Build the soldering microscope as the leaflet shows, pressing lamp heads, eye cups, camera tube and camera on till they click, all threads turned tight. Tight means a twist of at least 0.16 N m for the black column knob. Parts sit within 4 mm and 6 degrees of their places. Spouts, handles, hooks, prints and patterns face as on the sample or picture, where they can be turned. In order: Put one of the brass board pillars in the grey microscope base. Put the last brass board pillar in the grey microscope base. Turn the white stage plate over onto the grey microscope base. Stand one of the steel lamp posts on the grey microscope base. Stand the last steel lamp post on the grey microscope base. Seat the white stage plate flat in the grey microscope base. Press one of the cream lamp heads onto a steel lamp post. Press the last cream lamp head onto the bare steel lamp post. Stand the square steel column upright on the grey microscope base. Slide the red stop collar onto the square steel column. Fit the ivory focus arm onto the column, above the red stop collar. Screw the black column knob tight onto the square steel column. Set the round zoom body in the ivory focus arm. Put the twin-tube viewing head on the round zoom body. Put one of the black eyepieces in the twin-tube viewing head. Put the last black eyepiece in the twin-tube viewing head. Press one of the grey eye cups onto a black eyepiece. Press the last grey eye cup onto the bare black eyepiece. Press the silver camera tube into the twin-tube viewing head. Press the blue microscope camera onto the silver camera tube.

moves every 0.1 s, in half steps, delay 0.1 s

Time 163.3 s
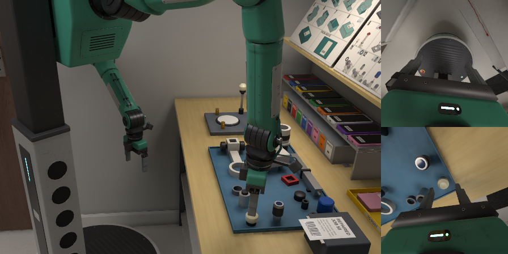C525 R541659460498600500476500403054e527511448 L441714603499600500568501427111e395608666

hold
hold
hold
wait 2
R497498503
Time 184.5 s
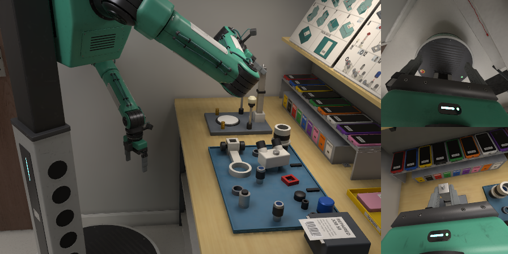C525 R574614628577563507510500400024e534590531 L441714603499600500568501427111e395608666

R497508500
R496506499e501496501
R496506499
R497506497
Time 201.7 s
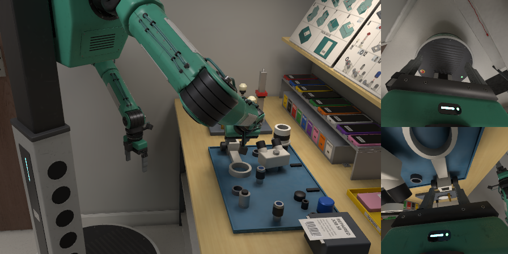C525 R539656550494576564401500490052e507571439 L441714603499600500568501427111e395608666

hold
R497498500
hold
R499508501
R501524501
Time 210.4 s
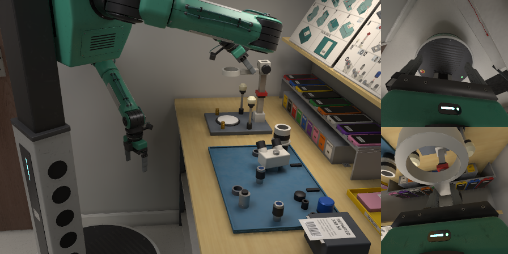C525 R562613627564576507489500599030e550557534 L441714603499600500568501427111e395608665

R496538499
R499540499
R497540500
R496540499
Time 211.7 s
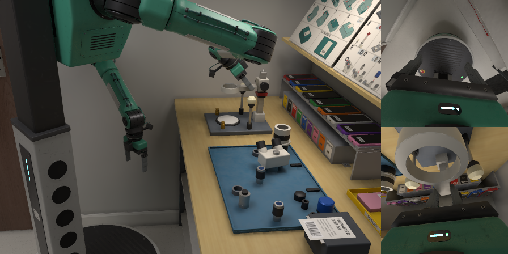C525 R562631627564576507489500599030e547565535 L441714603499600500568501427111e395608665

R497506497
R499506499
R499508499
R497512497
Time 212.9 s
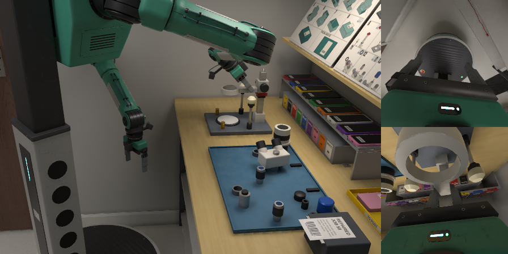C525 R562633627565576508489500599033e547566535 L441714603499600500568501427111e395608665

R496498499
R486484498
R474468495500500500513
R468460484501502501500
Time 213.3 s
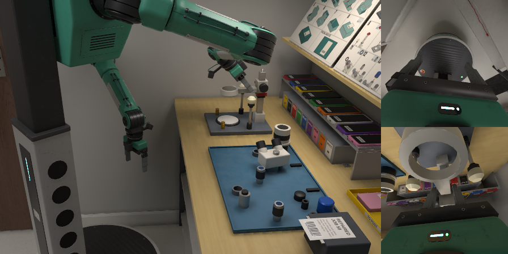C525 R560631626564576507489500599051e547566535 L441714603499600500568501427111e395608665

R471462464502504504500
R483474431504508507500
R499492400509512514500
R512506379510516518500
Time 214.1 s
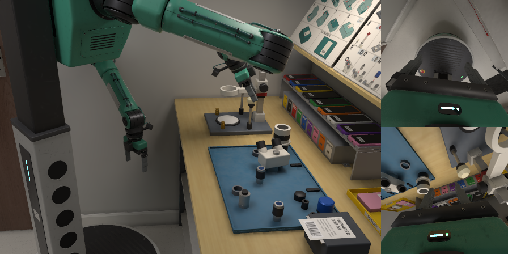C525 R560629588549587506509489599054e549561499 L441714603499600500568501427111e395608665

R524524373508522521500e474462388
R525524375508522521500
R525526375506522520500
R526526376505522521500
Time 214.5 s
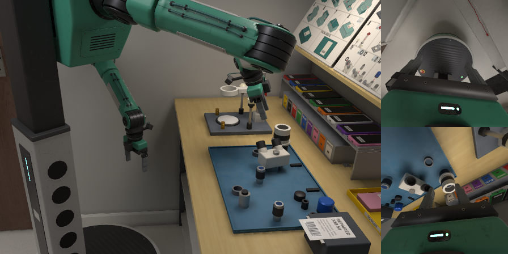C525 R566634560536593504527485595054e543553473 L441714603499600500568501427111e395608665

R525526378505524521500
R525526378503524520500
R524528376503524520500
R524528376503524520500
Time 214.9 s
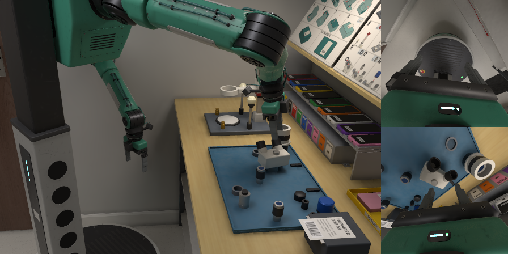C525 R572641533521598503545488588054e535544456 L441714603499600500568501427111e395608666

R525530378501524520500
R525532378499524518500
R524536379499522518500
R521540393499520516500
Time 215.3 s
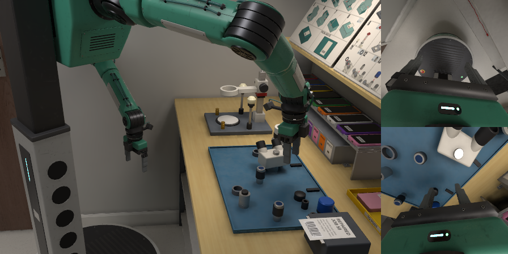C525 R578648506507600501562495578054e529538447 L441714603499600500568501427111e395608666

R518546415499516513500
R508550445499508507500
R502548477
R497530497
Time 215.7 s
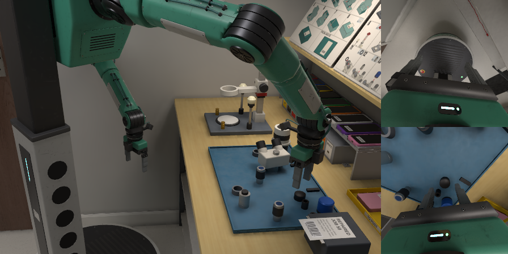C525 R582659490499600500569501572054e529539448 L441714603499600500568501427111e395608666

R497510500
hold
hold
R499514501
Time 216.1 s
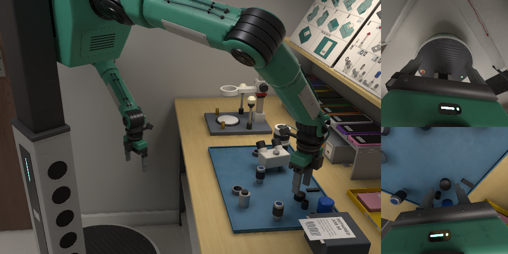C525 R582662490499600500569500572054e530541449 L441714603499600500568501427111e395608666

R499532501
R499538501
R500532500e513518521
R497516500
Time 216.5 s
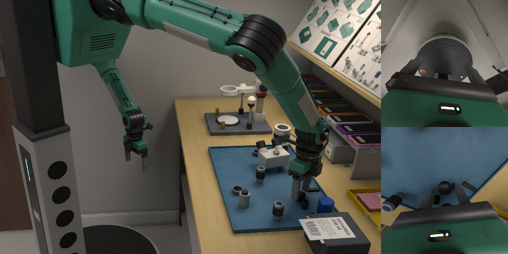C525 R582669490499600500569501572054e531545451 L441714603499600500568501427111e395608666

R499502501
hold
hold
R497496500500502500460
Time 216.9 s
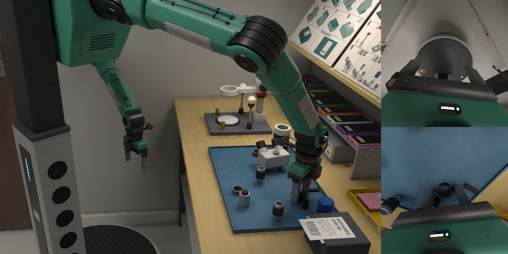C525 R582671490499600500569500572054e532546453 L441714603499600500568501427111e395607665

R497496500500502500460
R497498500500500500460
R497498500
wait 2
R497476500
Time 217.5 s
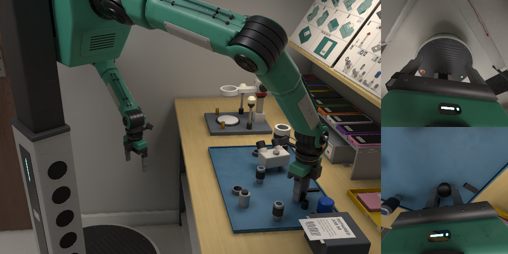C525 R582671490499600500569501572032e532546453 L441714603499600500568501427111e395607665

R497452506500498500500
R495436528500492500500
R492430555500482500500
R491430585500470500500
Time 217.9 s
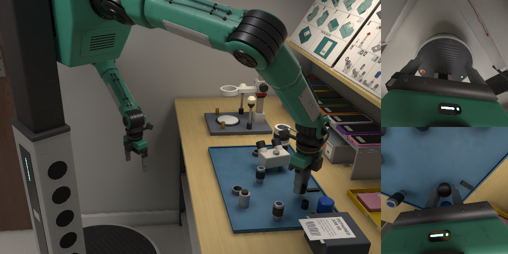C525 R582663493499600500567501574032e531542450 L441714603499600500568501427111e395607665

R489432602500460500500
R489434611500454500500
R489436611500454500500
R487438612500454500500
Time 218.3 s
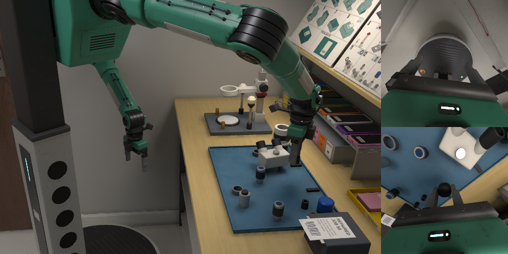C525 R580648513500600500544501590032e532541452 L441714603499600500568501427111e395607665

R487438612500454500500
R488438615500454500500
R486440614500456500500e537512563
R488440615501454499500
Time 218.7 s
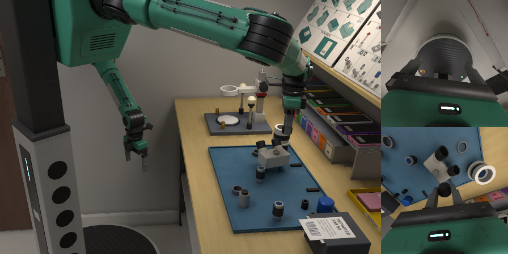C525 R578635538500600499511501599032e538545461 L441714603499600500568501427111e395607665

R490438612501454499500
R487440612500454500500
R486440614500454500500
R486442614500456500500
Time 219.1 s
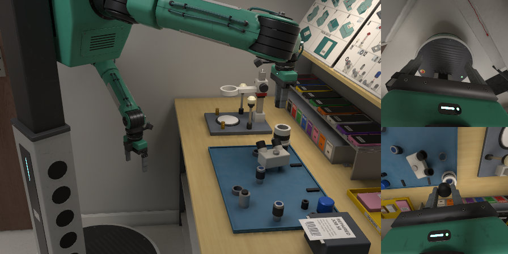C525 R576622563501600499476501597032e546547477 L441714603499600500568501427111e395608665

R488442615500456500500
R488444615500454500500e525492607
R488444618500454500500
R488448618501454499500
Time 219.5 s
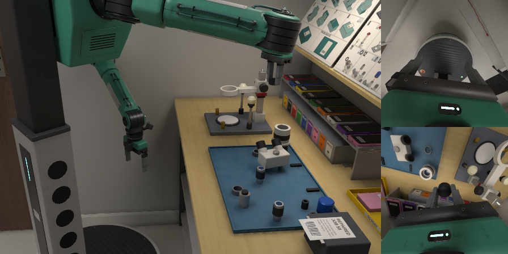C525 R574610588501600499444501583032e552547498 L441714603499600500568501427111e395608665

R486452616501456499500
R486460614500458497500
R489472608499462499500
R491498585500474500500
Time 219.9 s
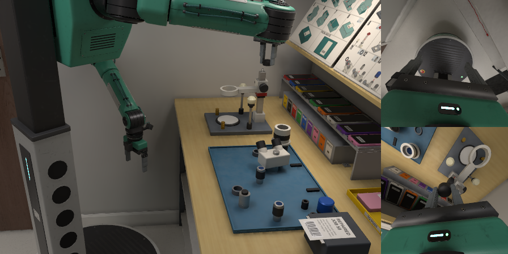C525 R572600613502600499420502560032e554545522 L441714603499600500568501427111e395608665

R493524557501486499500
R495538526
R497540506e495514514
R500526497
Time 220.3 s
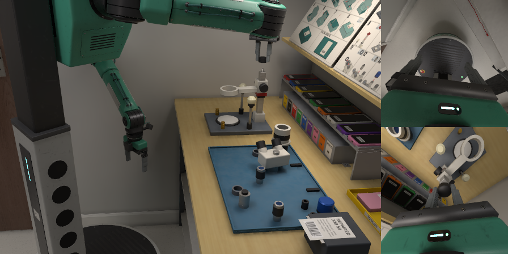C525 R571603627502600499413503549032e552546536 L441714603499600500568501427111e395608665

R499506499
hold
hold
hold
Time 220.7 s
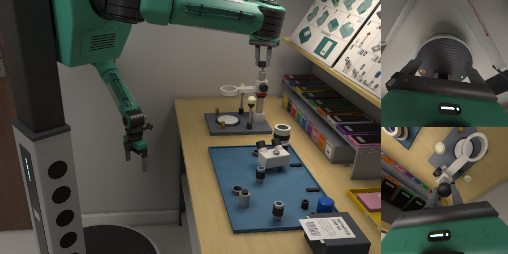C525 R571607627502600499413502549032e552547536 L441714603499600500568501427111e395608665

R500500500501500501500
R503504500504500501500
R501508501
R499508499
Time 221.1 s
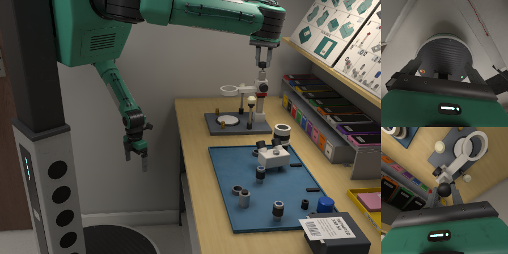C525 R572608627502600501413501549032e552548535 L441714603499600500568501427111e395608665

R497508500
R497510500
R497510500
R497510497
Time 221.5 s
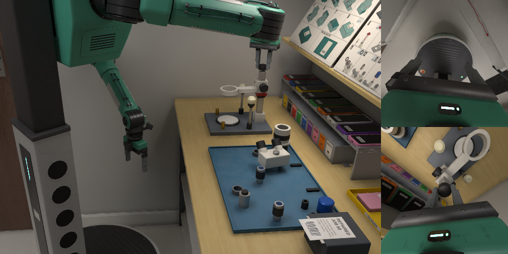C525 R572610628502600501413501549032e551549535 L441714603499600500568501427111e395608665

R497508497
R497510500
R497514500
R499498499
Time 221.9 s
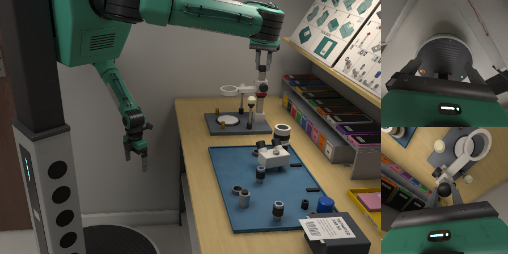C525 R572611628502600501413501549032e551550536 L441714603499600500568501427111e395608665

R499498499
hold
hold
hold
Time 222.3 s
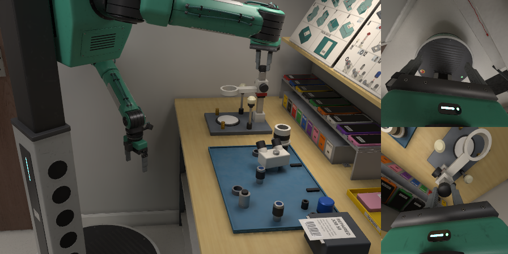C525 R572611628502600501413501549032e551550535 L441714603499600500568501427111e395608665

hold
R497500500501536501500
R497502500501576501500
R497502500501602501500
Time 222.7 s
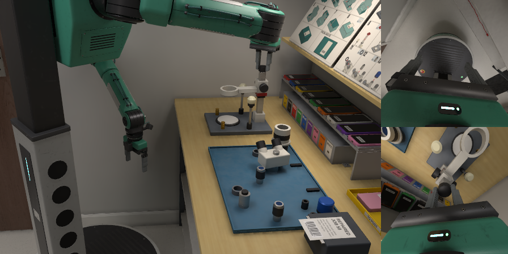C525 R572611627502600501423501564032e551550535 L441714603499600500568501427111e395608665

R496502499501612501500e496512502
R496502499503618500500
R497502500503620500500e496512504
R497502500503620503500
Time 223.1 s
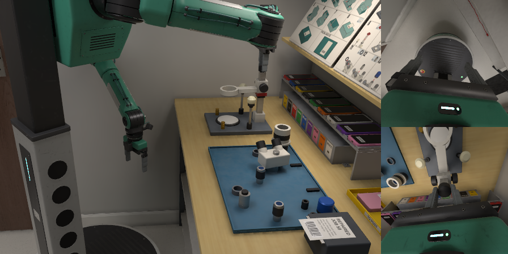C525 R572611627502600501496499600032e551552535 L441714603499600500568501427111e395608665

R497502500501614501500
R497502500501586501500e497506506
R497502500501558501500
R499502499500544500500
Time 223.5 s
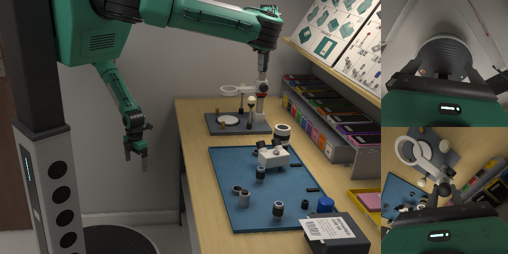C525 R572611628502600501563498577032e550554535 L441714603499600500568501427111e395608665

R496502499500540500500
R496502499500540500500
R497502497500546500500
R499502499501574501500
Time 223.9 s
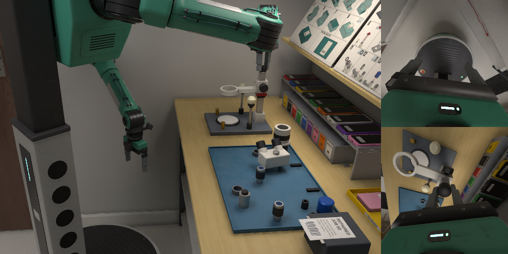C525 R572611628502600501584497554032e550555535 L441714603499600500568501427111e395608665

R499502499501602501500
R496502499501616501500e496510507
R496502499501620501500
R496502499501620501500
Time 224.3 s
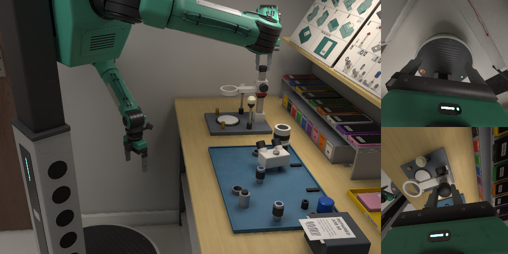C525 R572611628503600501598498482032e549557536 L441714603499600500568501427111e395608665

R496502499501620501500
R496502499501620501500
R496502499501620501500e493514510
R496502499501620501500
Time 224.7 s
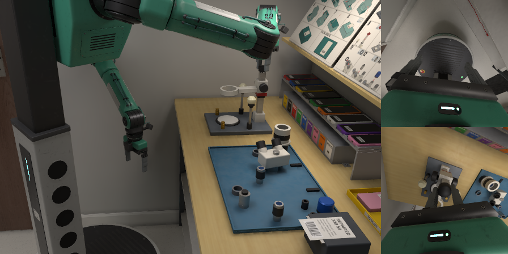C525 R572611628503600501547499412032e548561536 L441714603499600500568501427111e395608665

R496502499501620501500
R496502499501620501500
R496502499501620501500e492516509
R496502499501618501500
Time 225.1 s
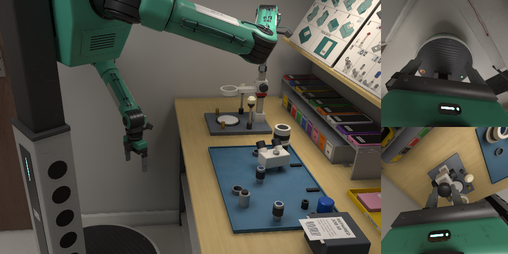C525 R572611628502600501461501408032e547565537 L441714603499600500568501427111e395608665

R497502497501618501500
R497502497501620501500
R496502499501614501500e490518510
R496502499501572501500
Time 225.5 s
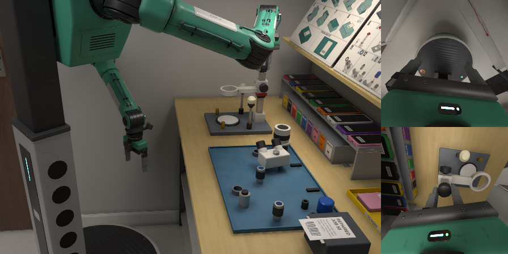C525 R572611627502600501404502472032e545569538 L441714603499600500568501427111e395608665

hold
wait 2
R499498499500500500500
hold
hold
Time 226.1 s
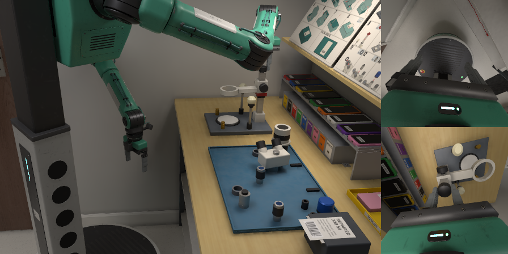C525 R572611627502600501400502492032e544570538 L441714603499600500568501427111e395608665

hold
R497498500500500500510
hold
hold
hold
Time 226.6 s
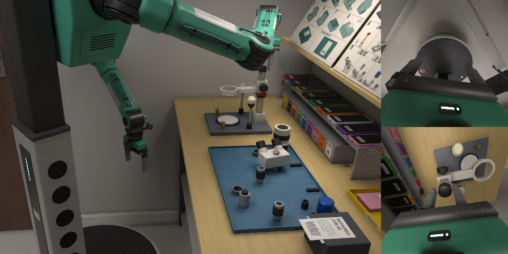C525 R572611627502600501400502492042e544570538 L441714603499600500568501427111e395608665

R496498499500486500500
R496498499500448500500
R499498499497412500500
R499498499497392500500
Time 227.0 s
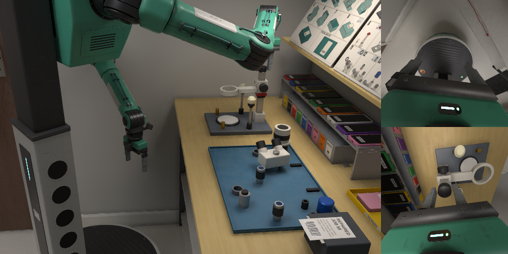C525 R572612627501600501403502475042e545569538 L441714603499600500568501427111e395608665

R497498500500384500500e510476498
R497498500500380500500
R499496499499380499500
R497498497499382499500
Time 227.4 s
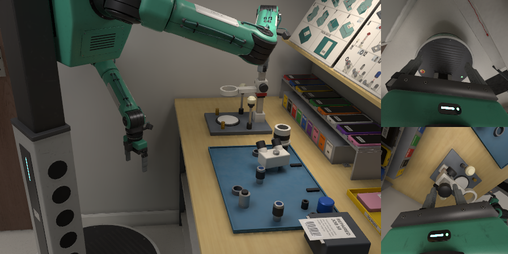C525 R572612628502600501455502411042e547565537 L441714603499600500568501427111e395608665

R497498500499382499500e507480504
R497498500497382500500
R497496500497382500500
R497498500499382499500
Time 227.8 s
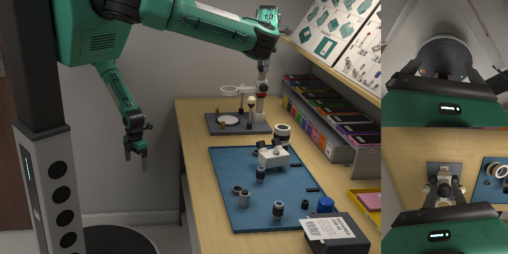C525 R572612627502600501541500409042e548561536 L441714603499600500568501427111e395608665

R499498499499382499500e504484501
R499496499497380500500
R497496500497380500500
R496498499500380500500
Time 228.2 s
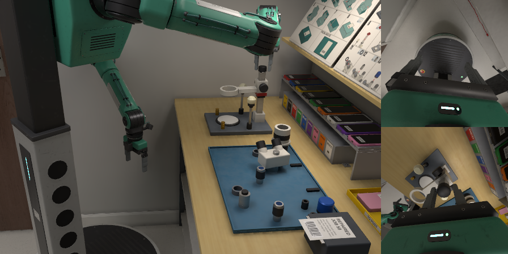C525 R572612627502600501597498475042e549558536 L441714603499600500568501427111e395608665

R497498497500382500500e506482503
R499496499499382499500
R497496500499382499500
R496498502499380499500
